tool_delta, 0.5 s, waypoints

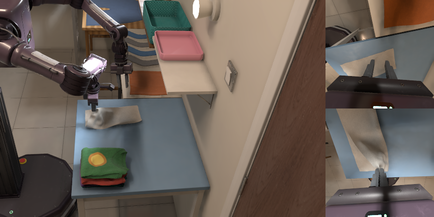R -240 1088 1299, -1 100 9, 14 10 -99, 2. L -114 1081 1503, 12 97 -23, 98 -15 -10, 30. Base. Camera 1203, 6 63 77, 100 -9 0

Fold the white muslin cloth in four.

R494504518501500500501 L500500500 B500500500
